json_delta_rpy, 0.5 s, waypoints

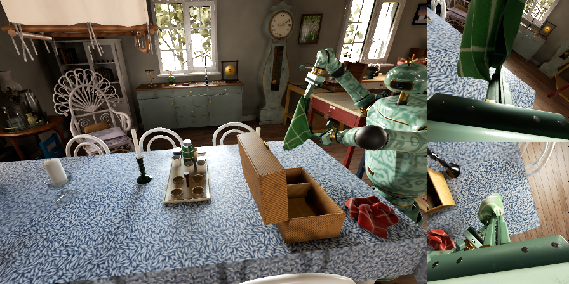R 541 -115 402, 27 -2 -96, 16 -98 7, 2. L 481 -79 178, 62 -72 -31, -70 -69 19, 2. Base. Camera 857 1073 683, 16 -88 -44, -99 -17 -3

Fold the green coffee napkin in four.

{"right": {"position": {"x": -2.0, "y": -0.6, "z": -0.4}, "rotation": {"roll": -0.1, "pitch": 0.3, "yaw": 0.3}, "grip": 0.00}, "left": {"position": {"x": -8.3, "y": 6.8, "z": 2.1}, "rotation": {"roll": 3.0, "pitch": 0.7, "yaw": -0.9}}}
